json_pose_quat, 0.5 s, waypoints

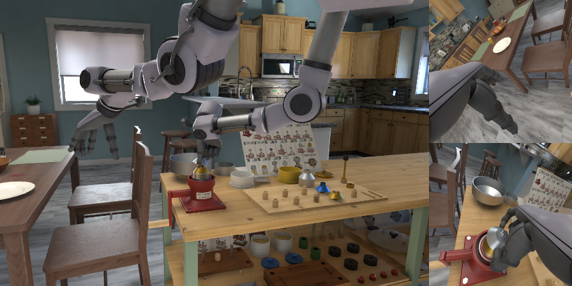R 497 -358 959, 19 8 -98, 25 -97 -3, 29, tips 15 17 109, 24 77 111, 5 44 68, -12 42 60, -27 39 54. L 641 -27 1046, 0 0 -100, -100 0 0, 96, tips 15 12 123, 26 -105 124, 5 -106 125, -16 -106 122, -40 -102 103. Base. Camera -34 564 1241, 45 -87 -19, -89 -46 0
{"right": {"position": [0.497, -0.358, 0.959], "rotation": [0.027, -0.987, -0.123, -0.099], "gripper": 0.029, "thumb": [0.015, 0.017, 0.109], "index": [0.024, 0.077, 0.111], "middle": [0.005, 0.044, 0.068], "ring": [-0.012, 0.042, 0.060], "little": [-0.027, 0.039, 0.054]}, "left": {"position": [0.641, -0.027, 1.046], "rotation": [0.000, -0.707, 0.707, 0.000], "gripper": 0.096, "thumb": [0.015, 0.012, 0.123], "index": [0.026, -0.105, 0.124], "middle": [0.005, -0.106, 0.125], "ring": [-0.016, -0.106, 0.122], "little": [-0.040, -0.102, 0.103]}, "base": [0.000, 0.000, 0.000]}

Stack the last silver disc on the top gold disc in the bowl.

{"right": {"position": [0.497, -0.358, 0.938], "rotation": [0.026, -0.987, -0.123, -0.100], "gripper": 0.030, "thumb": [0.015, 0.015, 0.111], "index": [0.024, 0.078, 0.113], "ring": [-0.011, 0.042, 0.060]}}
